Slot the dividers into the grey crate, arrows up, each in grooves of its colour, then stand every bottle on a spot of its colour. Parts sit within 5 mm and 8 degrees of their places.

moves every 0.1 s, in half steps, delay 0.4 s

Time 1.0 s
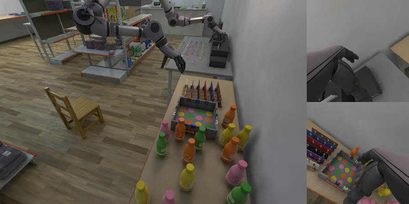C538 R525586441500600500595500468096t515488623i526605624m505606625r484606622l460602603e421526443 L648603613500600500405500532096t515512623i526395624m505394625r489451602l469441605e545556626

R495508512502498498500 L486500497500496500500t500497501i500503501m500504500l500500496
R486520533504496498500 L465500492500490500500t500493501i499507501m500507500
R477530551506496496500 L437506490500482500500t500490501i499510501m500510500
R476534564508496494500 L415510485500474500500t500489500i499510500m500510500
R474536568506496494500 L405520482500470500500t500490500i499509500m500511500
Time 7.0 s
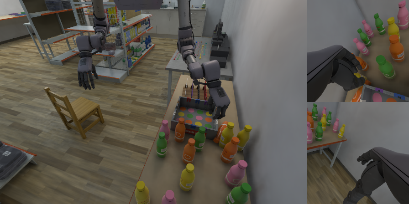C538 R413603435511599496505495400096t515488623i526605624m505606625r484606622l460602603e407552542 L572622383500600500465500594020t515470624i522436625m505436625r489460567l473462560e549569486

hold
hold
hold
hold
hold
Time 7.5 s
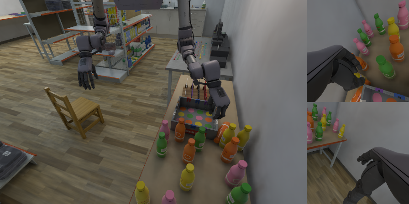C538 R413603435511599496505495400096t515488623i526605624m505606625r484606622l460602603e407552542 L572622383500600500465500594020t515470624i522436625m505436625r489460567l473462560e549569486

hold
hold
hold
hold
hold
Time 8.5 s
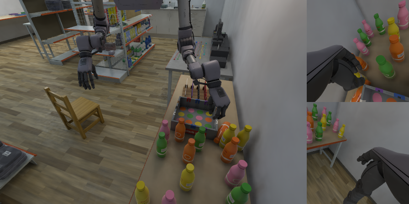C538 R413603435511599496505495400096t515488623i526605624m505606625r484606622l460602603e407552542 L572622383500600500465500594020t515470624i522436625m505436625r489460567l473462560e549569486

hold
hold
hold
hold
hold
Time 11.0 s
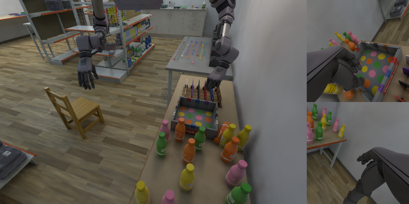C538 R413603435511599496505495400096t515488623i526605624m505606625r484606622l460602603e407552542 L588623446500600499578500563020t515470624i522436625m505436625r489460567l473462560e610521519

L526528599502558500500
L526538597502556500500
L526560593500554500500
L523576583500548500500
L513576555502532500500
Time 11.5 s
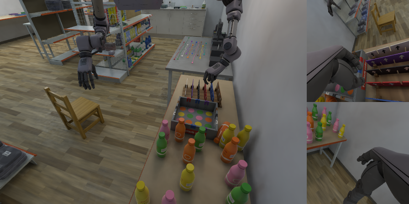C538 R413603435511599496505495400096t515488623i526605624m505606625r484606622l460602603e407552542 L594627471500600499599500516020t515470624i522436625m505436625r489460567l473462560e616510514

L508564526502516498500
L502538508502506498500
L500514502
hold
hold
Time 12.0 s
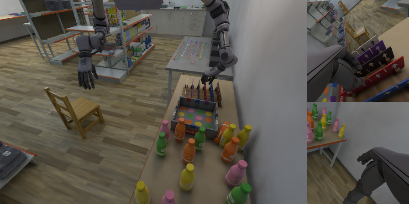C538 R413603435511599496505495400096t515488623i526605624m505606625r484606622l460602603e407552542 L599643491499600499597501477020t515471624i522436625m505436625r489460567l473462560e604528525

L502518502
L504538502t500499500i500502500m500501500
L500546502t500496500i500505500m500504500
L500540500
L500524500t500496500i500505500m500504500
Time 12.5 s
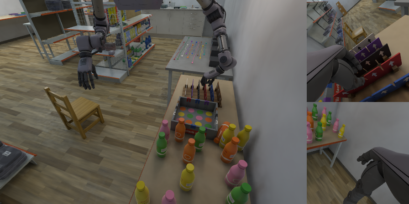C538 R413603435511599496505495400096t515488623i526605624m505606625r484606622l460602603e407552542 L599646491500600500597500476020t515471624i522436625m505436625r489460567l473462560e600534525

Lt500497500i500505500m500504500
Lt500497500i500505500m500504500
Lt500497500i499505500m500504500
Lt500497500i499505500m500505500
L500500500t500496500m500505500
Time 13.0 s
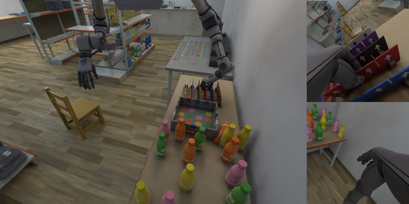C538 R413603435511599496505495400096t515488623i526605624m505606625r484606622l460602603e407552542 L600655492500600500597500476010t515466624i521441625m505440625r489460567l473462560e593543521

L500498500t500496500i500502499m500505500
L500488500t500494498i500505498m500502499r500500499l500500499
L502472498t502482493i499511496m500507496r500500497l500500498
L502444498t504472486i499516493m500512492l500500497
L498418494t504471485i499517492m500513492r500500497
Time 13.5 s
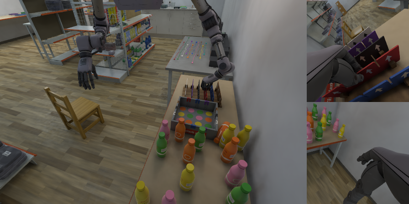C538 R413603435511599496505495400096t515488623i526605624m505606625r484606622l460602603e407552542 L600655492500600500597500476001t515463624i521447626m505447625r489460567l473462560e593543521

L483412477500502502500t504470485i498519491m500514492r500500497l500500498
L461418454t504472486r500500497l500500498
L440436429500504504500r500500497l500500498
L429454414500506506500r500500497l500500498
L424474406500506506500
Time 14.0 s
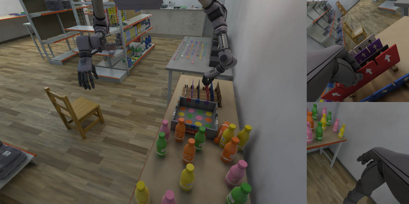C538 R413603435511599496505495400096t515488623i526605624m505606625r484606622l460602603e407552542 L599642491501600500597499476000t515460623i521448626m505448624r489460563l473462557e601532525

L422486400500506504500t504471486r500499497l500499498
L422496400502506504500
L422500400502506504500
L422502402500506504500r500499499l500499498
L422502402500506502500
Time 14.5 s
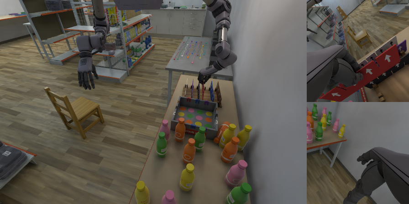C538 R413603435511599496505495400096t515488623i526605624m505606625r484606622l460602603e407552542 L583629470497600501596503471000t515460623i521448626m505448624r489460558l473462554e606527521

L426504404500506502500
L428506408500506502500
L444512429500504502500
L461514452500504502500
L483510479
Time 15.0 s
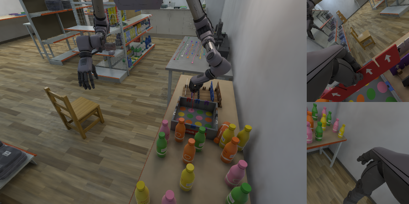C538 R413603435511599496505495400096t515488623i526605624m505606625r484606622l460602603e407552542 L564629447494600502594506466000t515460623i521448626m505448625r488458556l472461551e582555509

L494504492
hold
hold
L500512502504498502500
L502520502508498502500
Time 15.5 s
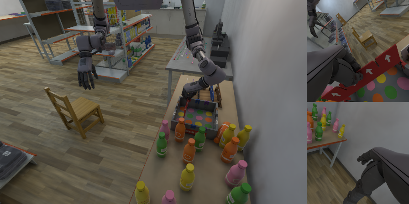C538 R413603435511599496505495400096t515488623i526605624m505606625r484606622l460602603e407552542 L551631430492600503592508463000t515460623i521448626m505448625r488458556l472461551e564566493

L500520502
L500514500
L500514502
L500516500
L500520500
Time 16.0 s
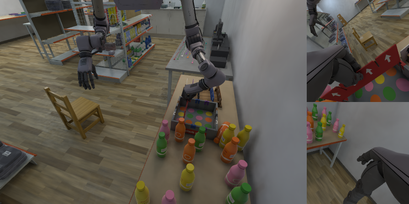C538 R413603435511599496505495400096t515488623i526605624m505606625r484606622l460602603e407552542 L551634431492599506593510464000t515460623i521448626m505448625r488458556l472461551e563566491

L500520500
L500512500
hold
hold
L500520500500500502500
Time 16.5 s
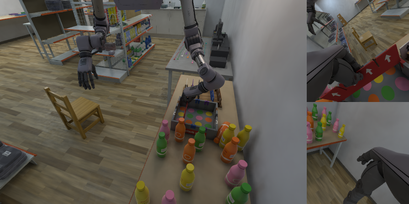C538 R413603435511599496505495400096t515488623i526605624m505606625r484606622l460602603e407552542 L551639431492599506593510464000t515460623i521448626m505448625r488458556l472461551e561567489

L500540498
L500552498
L500552498
L500548500
L500540500
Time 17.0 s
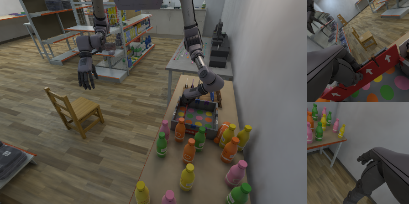C538 R413603435511599496505495400096t515488623i526605624m505606625r484606622l460602603e407552542 L551642431491599506593511464000t515460623i521448626m505448625r488458556l472461551e560567488

L502528500
L500518500
L500510500t505472486i498520491m500513493r500499500l500499500
hold
hold
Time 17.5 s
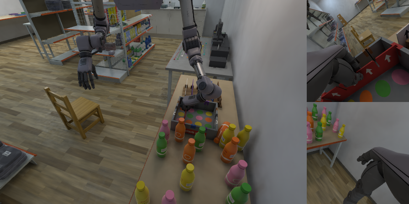C538 R413603435511599496505495400096t515488623i526605624m505606625r484606622l460602603e407552542 L551655431491599506593511464000t515460623i521448626m505448625r488458556l472461551e556567480

L500500502t504478490i499516493m500510494
L500498500500498500500t501492497i500505498m500503498
L500498500t499500500i500499500m500499500
Lt500501500
L500498500i500499500
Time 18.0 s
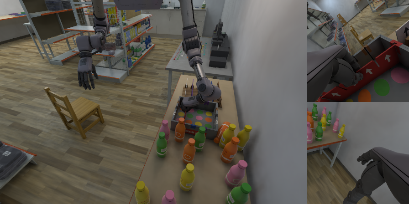C538 R413603435511599496505495400096t515488623i526605624m505606625r484606622l460602603e407552542 L551656431491599506593511464000t515460623i521448626m505448625r488457556l472460551e556567478

Lm500499500
Lt500502500i500497500m500497500
Lt500507500i501490500m500492500r500501503l500501502
L500488502t500510500i501488499m500491500r500501505l501502505
L500464506t500507500i501493499m500493500r500501505l501502506
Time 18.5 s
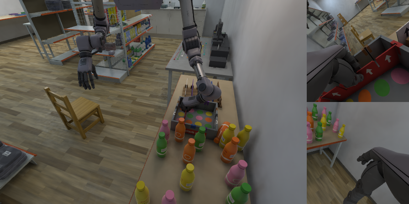C538 R413603435511599496505495400096t515488623i526605624m505606625r484606622l460602603e407552542 L551656431491599506593511464001t515462624i521446626m505446625r488457556l472460551e556567479

L505448522t500502500r500501505l500501505
L509446552498498498500r500501505l500501503
L513456583498496496500r500501504l500500502
L517476611498494496500
L521490623498492496500l500500501
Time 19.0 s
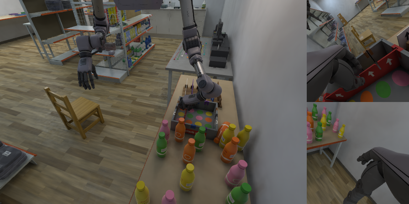C538 R413603435511599496505495400096t515488623i526605624m505606625r484606622l460602603e407552542 L551651431491599506593511464020t515471624i522435625m505437625r488458561l473462557e557567482

L522498631498492496500
L522500629498494496500
L519502625498494496500
L521504625498492496500
L519506621498492496500
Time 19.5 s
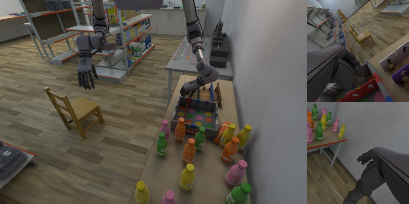C538 R413603435511599496505495400096t515488623i526605624m505606625r484606622l460602603e407552542 L555643457495600503595506469020t515470624i522435625m505436625r489460566l473462559e568562511

L518508607498494496500
L513514579
L509514550500498498500
L503508520
hold
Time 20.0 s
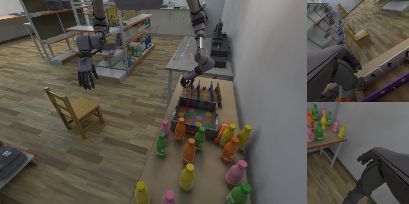C538 R413603435511599496505495400096t515488623i526605624m505606625r484606622l460602603e407552542 L561644489499600501597501475020t515470624i522435625m505436625r489460566l473462559e579545538

hold
L500518498
L498536498i500501500m500501500
L498544496t500497500i500504500m500505500
L498538498i500504500
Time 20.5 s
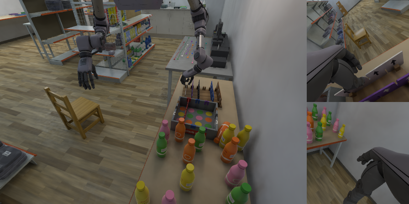C538 R413603435511599496505495400096t515488623i526605624m505606625r484606622l460602603e407552542 L563646498500600500597500476020t515470624i522435625m505436625r489460566l473462559e580539543

L500524500t500497500i500505500m500505500
Lt500497500i500505500m500505500
Li500505500m500505500
Lt500497500i500505500m500505500
Lt500497501i500505500m500505500
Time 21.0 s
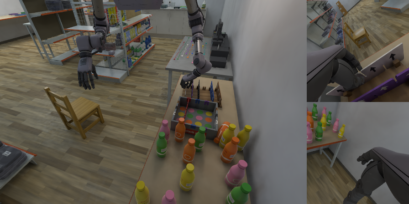C538 R413603435511599496505495400096t515488623i526605624m505606625r484606622l460602603e407552542 L562655498500600500597500476013t515468624i522439625m505440625r489460566l473462559e575546540

Lt500497501i500505500m500504500
Lt500496500
L500498500t500493497i500503498m500503498
L502490500t502481492i499509496m500509495r500500498l500500498
L502474500t504471486i499514493m500514491r500500497
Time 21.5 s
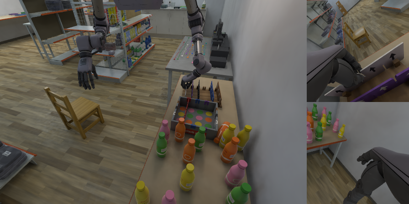C538 R413603435511599496505495400096t515488623i526605624m505606625r484606622l460602603e407552542 L562655498500600500597500476002t515464625i521446626m505448626r489460566l473462559e574546540

L502442500t504470486i499515493m500515491l500500497
L502416500m500516491r500500497
L502406492500494500500r500500497l500500498
L499410476500488502500i499515493m500515491l500500498
L497430444500474502500r500500497l500500498
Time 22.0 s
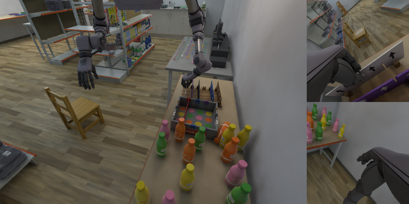C538 R413603435511599496505495400096t515488623i526605624m505606625r484606622l460602603e407552542 L562651498500600500597500476000t515461624i521449625m505449625r489460564l473462558e575544541

L497458416500462504500
L498480400498454504500r500499497l500499498
L500492394498450504500
L500498392498448504500
L498500390498448504500r500499499l500499498
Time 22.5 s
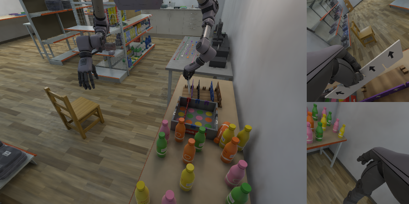C538 R413603435511599496505495400096t515488623i526605624m505606625r484606622l460602603e407552542 L563630490500600501599500489000t515461624i521449625m505449625r489459559l473462554e594526542

L498502390498446504500
L500502392498448502500
L500502390496448502500
L500502392496448500500
L498502390496446500500
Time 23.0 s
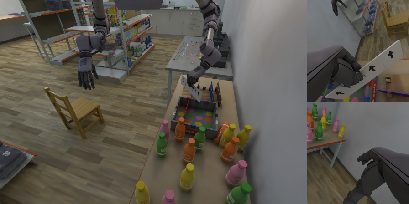C538 R413603435511599496505495400096t515488623i526605624m505606625r484606622l460602603e407552542 L562628461496600499594504535000t515461624i521449625m505449625r488458557l473461552e596532533

L498504390496448500500
L498506390496448500500
L498508396496450500500
L497510416498460500500
L499512442498474498500
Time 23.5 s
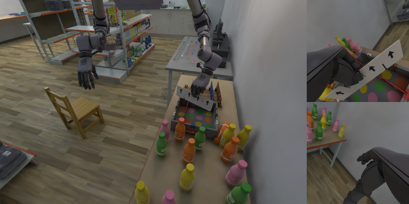C538 R413603435511599496505495400096t515488623i526605624m505606625r484606622l460602603e407552542 L562629432495600495567507574000t515461624i521449625m505449625r488458556l472461551e582549527

L500510470498488498500
L499504490
hold
hold
L500504498504500494500
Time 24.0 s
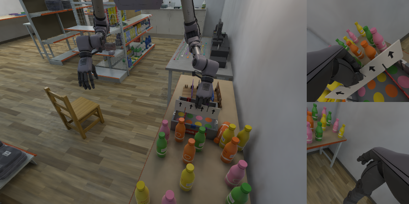C538 R413603435511599496505495400096t515488623i526605624m505606625r484606622l460602603e407552542 L561631410496600492537509592000t515461624i521449625m505449625r488458556l472461551e564563514

L500508498508498492500
L500514498506500494500
L500516500
L500516500
L500514500
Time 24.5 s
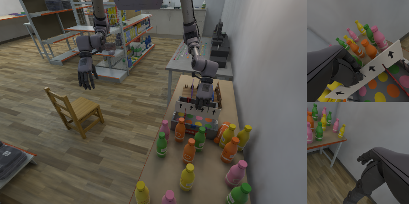C538 R413603435511599496505495400096t515488623i526605624m505606625r484606622l460602603e407552542 L561632409499600493537507593000t515461624i521449625m505449625r488458556l472461551e562564512

L500514500
L500514500
L500518500
L500520500
L500514500
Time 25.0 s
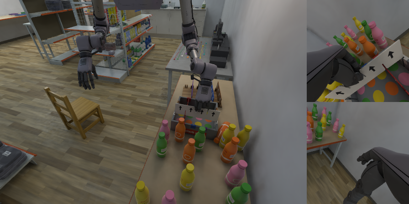C538 R413603435511599496505495400096t515488623i526605624m505606625r484606622l460602603e407552542 L561636409501600495537504593000t515461624i521449625m505449625r488458556l472461551e559565510

hold
hold
hold
L500520500
L498540500
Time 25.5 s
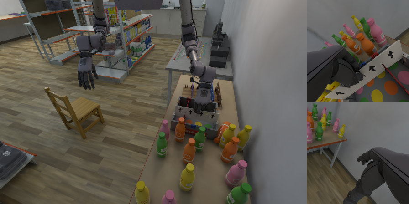C538 R413603435511599496505495400096t515488623i526605624m505606625r484606622l460602603e407552542 L561640409501600495537505593000t515461624i521449625m505449625r488458556l472461551e558566509

L498550500
L500552500500498500500
L502548500
L500540500500500500500
L500530500
L500520500
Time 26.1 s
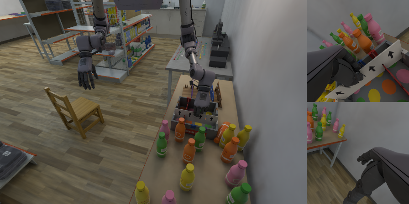C538 R413603435511599496505495400096t515488623i526605624m505606625r484606622l460602603e407552542 L561646409501600495537504593000t515461624i521449625m505449625r488458556l472461551e556567506

hold
Lt505471486r500499499l500499500
hold
hold
L500500500t502485494i499508497m500508496
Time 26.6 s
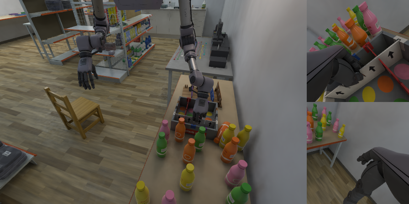C538 R413603435511599496505495400096t515488623i526605624m505606625r484606622l460602603e407552542 L561656409501600495537505593000t515461624i521449625m505449625r488458556l472461551e555568501

L500498500t499500500i500501500m500501500r500501501l500501500
Lt500501500i500499500m500499500
L500498500
Lt500500499i500499499m500499499
Li500499500
Lt500504500i501495500m500495500
Lt500509500i501490500m500490500r500501504l500501504
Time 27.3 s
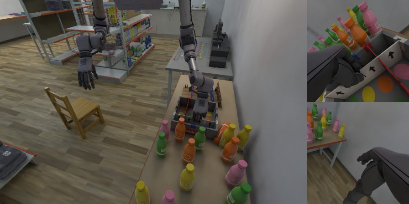C538 R413603435511599496505495400096t515488623i526605624m505606625r484606622l460602603e407552542 L561656409501600495537504593001t515463624i521447625m505448626r488458556l472461551e555568501

L502488502m500490500r500502506l501502505
L502462506500502500500t500504500i501494500r500502506l500502505
L513446519500510500500r500501505l500500504
L531444544502524500500r500500504l500500503
L546458571502538500500
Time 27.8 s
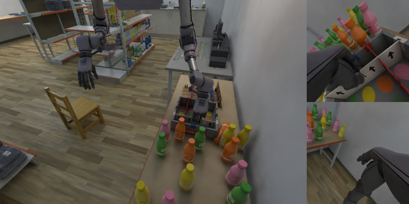C538 R413603435511599496505495400096t515488623i526605624m505606625r484606622l460602603e407552542 L561656409501600495537504593014t515469624i522440625m505440625r488459559l473462553e555568501

L557476591502548500500l500500501
L566492602502554502500l500500501
L568498604502556502500
L568500604502554502500
L566500602502554500500
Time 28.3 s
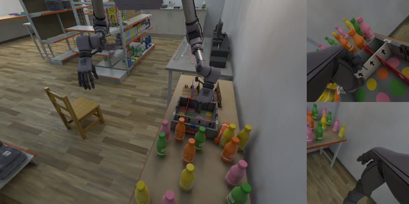C538 R413603435511599496505495400096t515488623i526605624m505606625r484606622l460602603e407552542 L568644420501600495555503584020t515471624i522436625m505436625r489460566l473463559e567563512

L568502604504554500500
L570502604504554500500
L568502604502556500500
L568504604502556500500
L568506602502554498500
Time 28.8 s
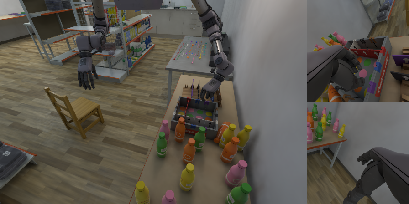C538 R413603435511599496505495400096t515488623i526605624m505606625r484606622l460602603e407552542 L586643448499600497588502547020t515471624i522436625m505436625r489460566l473463559e593545518

L568506602502554498500
L562508595502548498500
L546512569502534498500
L529512544502522500500
L513508519502510500500
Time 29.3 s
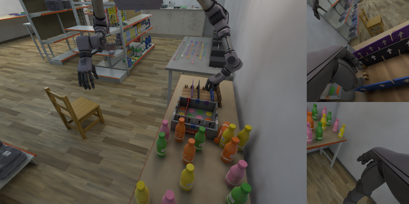C538 R413603435511599496505495400096t515488623i526605624m505606625r484606622l460602603e407552542 L603644475499600499600501499020t515471624i522436625m505436625r489460566l473463559e601535517

hold
hold
hold
L498518500
L498536500m500501500
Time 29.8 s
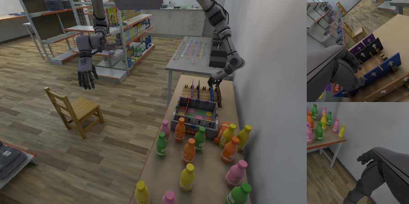C538 R413603435511599496505495400096t515488623i526605624m505606625r484606622l460602603e407552542 L612646489499600500597500476020t515471624i522436625m505436625r489460566l473463559e601536517

L496546500t500496500i500503500m500504500
L498540500500500498500m500504500
L500524500i500504500m500504500
Lt500497500i500504500m500505500
Li500504500
L500500500t500497500i500504500m500505500
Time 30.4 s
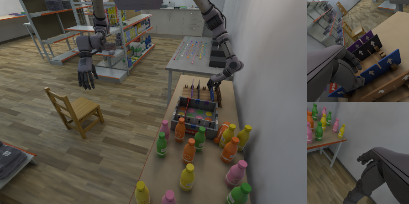C538 R413603435511599496505495400096t515488623i526605624m505606625r484606622l460602603e407552542 L612652489499600500597501476018t515470624i522437625m505437625r489460566l473463559e596543513

Lt500497500i500504500m500505500
Li500504500m500505500
Lt500497500i500504500
L502498500t500501500m500500499
L502488500t501489497i500504498m500505497r500500499l500500499
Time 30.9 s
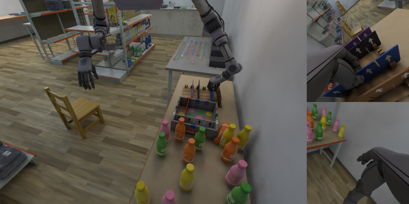C538 R413603435511599496505495400096t515488623i526605624m505606625r484606622l460602603e407552542 L612655489500600500597500476007t515465624i521443625m505444625r489460566l473463559e594545511

L500472500t502478491i499509495m500511494r500500497l500500497
L502444500t504470486i499513494m500515492
L498418494t504473487i499513494r500500497l500500497
L484410475500502502500t504473487i499514494m500516491r500500497l500500498
L463416452500502504500m500515492l500500498
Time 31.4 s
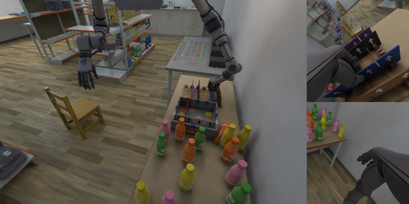C538 R413603435511599496505495400096t515488623i526605624m505606625r484606622l460602603e407552542 L612654489500600500597500476000t515463624i521448625m505448625r489460566l473463559e595545512

L444436427500504506500m500514492r500500497l500500498
L433456412500506506500
L428474402500506504500i499515493r500499497l500499498
L428486402500506504500
L426496398500506504500
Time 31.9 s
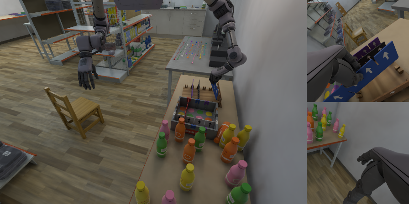C538 R413603435511599496505495400096t515488623i526605624m505606625r484606622l460602603e407552542 L608635483500600500597500475000t515460623i521448625m505450625r489460561l473463555e609524518

L426500396500506504500r500499499l500499499
L426502396500506504500
L428502398500506504500
L428504402502506502500r500499499l500499499
L430508406502506502500
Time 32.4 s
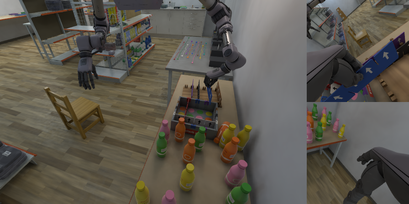C538 R413603435511599496505495400096t515488623i526605624m505606625r484606622l460602603e407552542 L590628459496600501595504469000t515460623i521448625m505450625r488459557l473462553e602536513

L445512425500504502500
L465514452
L485510477500502500500
hold
hold
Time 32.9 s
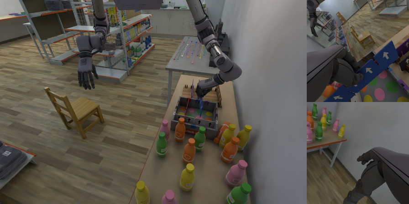C538 R413603435511599496505495400096t515488623i526605624m505606625r484606622l460602603e407552542 L570629432493600503593507464000t515460623i521448625m505450625r488457556l472460551e579559493

hold
hold
hold
L498504502496508502500
L498508504492514506500
